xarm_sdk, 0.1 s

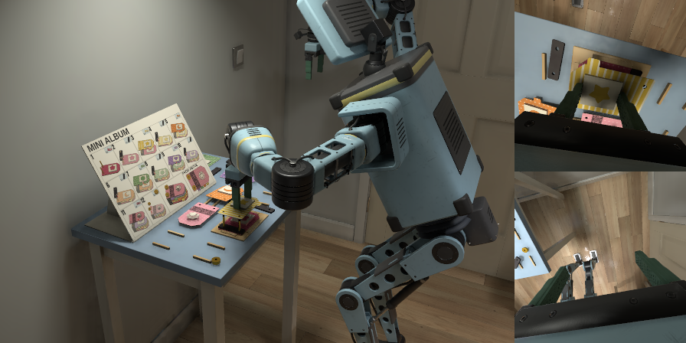R 439 -305 286, 0 0 -100, 0 -100 0, 110. L 388 380 75, 0 -1 -100, 1 100 -1, 57. Base. Camera -253 1552 813, 41 -80 -44, -89 -45 0
right.set_servo_cartesian([438.6, -304.9, 286.4, -180.0, 0.0, 0.0])
right.set_gripper_position(850)
left.set_servo_cartesian([388.4, 380.4, 75.0, -179.5, -0.3, 179.5])
left.set_gripper_position(439)
base.move(0.0, 0.0, 0.0)

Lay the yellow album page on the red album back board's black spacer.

right.set_servo_cartesian([438.7, -304.9, 286.3, -180.0, 0.0, 0.0])
left.set_servo_cartesian([388.3, 380.4, 67.0, -179.5, -0.2, 179.5])
left.set_gripper_position(365)
base.move(-0.1, -0.2, 0.0)
